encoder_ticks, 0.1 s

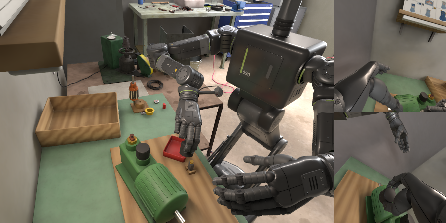R joints 77 27 -79 108 44 -48 34, 494 73 208, 32 23 -92, 52 76 38, 35, tips 15 22 124, 25 72 126, 5 72 125, -10 43 56, -22 41 51. L joints 48 29 8 95 65 -84 33, 565 267 350, 20 -79 -58, -97 -11 -20, 96, tips 15 12 123, 21 -106 124, 4 -106 125, -13 -107 122, -28 -104 102. Torso joints 319. Base. Camera 831 371 670, -51 -62 -60, -80 60 6
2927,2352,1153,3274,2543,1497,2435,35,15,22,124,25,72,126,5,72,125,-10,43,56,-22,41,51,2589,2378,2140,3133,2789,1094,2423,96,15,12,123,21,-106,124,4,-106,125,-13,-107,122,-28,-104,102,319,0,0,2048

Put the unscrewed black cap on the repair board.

2861,2267,1152,3276,2391,1367,2588,20,17,49,116,22,56,122,6,59,121,-10,43,56,-21,41,52,2589,2378,2140,3133,2789,1094,2423,96,15,12,123,21,-106,124,4,-106,125,-13,-107,122,-28,-104,102,319,0,0,2048
